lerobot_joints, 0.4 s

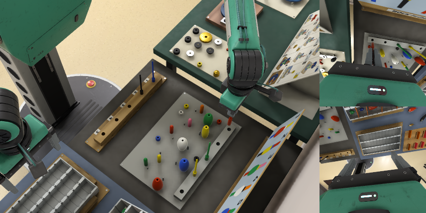R joints 113 69 -89 119 -71 106 -127, 452 -344 1063, 0 0 -100, 0 -100 0, 110. L joints 91 27 -93 81 91 -88 54, 675 129 881, 0 0 -100, 0 -100 0, 4. Torso joints 542. Base. Camera 858 -423 1797, -33 41 -85, 79 61 -2
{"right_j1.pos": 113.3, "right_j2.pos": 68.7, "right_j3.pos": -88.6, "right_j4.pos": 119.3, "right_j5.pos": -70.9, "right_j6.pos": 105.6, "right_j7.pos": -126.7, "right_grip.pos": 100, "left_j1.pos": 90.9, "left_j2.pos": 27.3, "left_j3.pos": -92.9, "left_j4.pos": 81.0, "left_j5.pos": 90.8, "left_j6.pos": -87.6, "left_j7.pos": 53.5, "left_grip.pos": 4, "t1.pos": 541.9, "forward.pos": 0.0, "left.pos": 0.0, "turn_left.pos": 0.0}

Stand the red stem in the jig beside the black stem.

{"right_j1.pos": 113.5, "right_j2.pos": 68.6, "right_j3.pos": -88.5, "right_j4.pos": 119.1, "right_j5.pos": -70.7, "right_j6.pos": 105.9, "right_j7.pos": -126.7, "right_grip.pos": 100, "left_j1.pos": 93.5, "left_j2.pos": 29.2, "left_j3.pos": -92.5, "left_j4.pos": 93.7, "left_j5.pos": 92.8, "left_j6.pos": -89.1, "left_j7.pos": 64.3, "left_grip.pos": 0, "t1.pos": 539.6, "forward.pos": -0.1, "left.pos": 0.0, "turn_left.pos": 0.0}
